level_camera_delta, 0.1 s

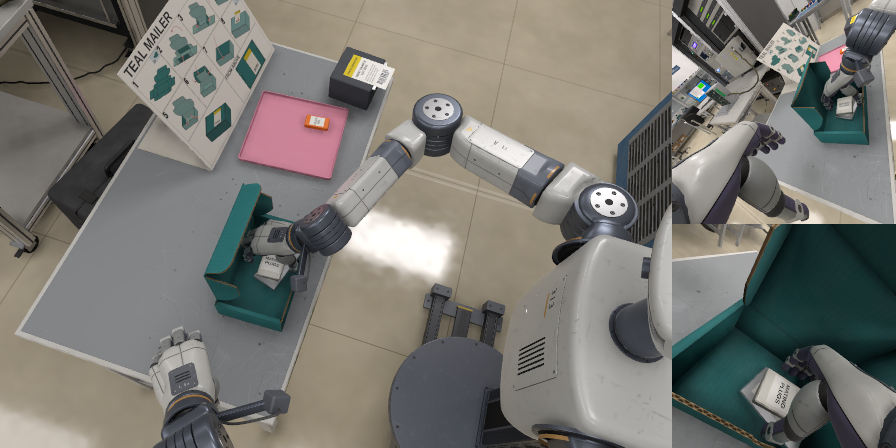R -67 964 384, 0 100 0, -96 0 27, 77, tips 15 1 125, 21 92 125, 4 93 125, -12 93 121, -27 94 107. L -147 770 126, -5 99 10, 40 11 -91, 86, tips 15 4 124, 21 -98 125, 4 -97 125, -12 -98 121, -28 -98 106. Base. Camera 994, 6 89 44, 100 -7 0

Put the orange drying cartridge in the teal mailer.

R500494500500500500499t500500500i500500500m500500500r500500500l500500501 L500500500500500500499t500500500i500500500m500500500r500499500l500501500
